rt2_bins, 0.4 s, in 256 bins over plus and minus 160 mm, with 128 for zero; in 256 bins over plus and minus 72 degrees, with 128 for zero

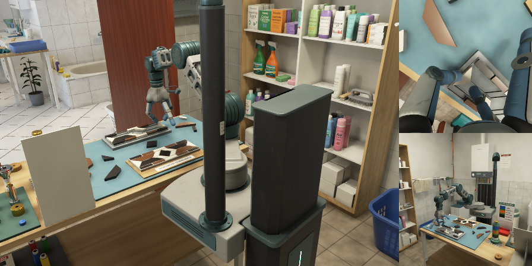R 658 -184 916, -2 0 -100, 13 99 0, 26, tips 0 -22 158, 121 0 141, 0 23 157, -122 0 140. Base. Camera -563 653 1510, 68 -60 -42, -67 -74 -3

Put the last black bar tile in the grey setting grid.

0 89 95 130 128 127 111 219 128 129 128 128 128 128 128 128 128 128 128 128 128 128 128
